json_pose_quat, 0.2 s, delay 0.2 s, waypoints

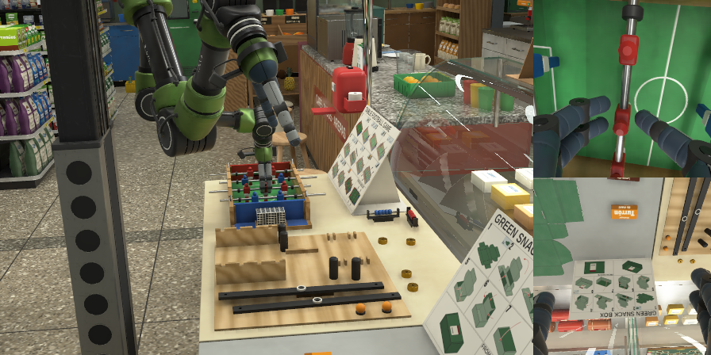R 345 -665 1306, 35 2 -94, -6 100 0, 126, tips 0 -76 146, 12 73 147, -12 73 147. L 376 306 873, 1 -10 -100, 1 100 -10, 24, tips 0 21 145, 12 -20 147, -12 -20 147. Base. Camera 234 -1723 1559, 7 95 -31, 100 -8 -4
{"right": {"position": [0.345, -0.665, 1.306], "rotation": [0.176, -0.030, 0.984, 0.006], "gripper": 0.126, "thumb": [0.000, -0.076, 0.146], "index": [0.012, 0.073, 0.147], "middle": [-0.012, 0.073, 0.147]}, "left": {"position": [0.376, 0.306, 0.873], "rotation": [0.003, 0.005, 0.999, -0.048], "gripper": 0.024, "thumb": [0.000, 0.021, 0.145], "index": [0.012, -0.020, 0.147], "middle": [-0.012, -0.020, 0.147]}, "base": [0.000, 0.000, 0.000]}

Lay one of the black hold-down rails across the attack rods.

{"right": {"position": [0.347, -0.659, 1.297], "rotation": [0.174, -0.026, 0.984, 0.004], "gripper": 0.115, "thumb": [0.000, -0.065, 0.146], "index": [0.012, 0.064, 0.147], "middle": [-0.012, 0.064, 0.147]}, "left": {"position": [0.377, 0.309, 0.889], "middle": [-0.012, -0.021, 0.147]}}
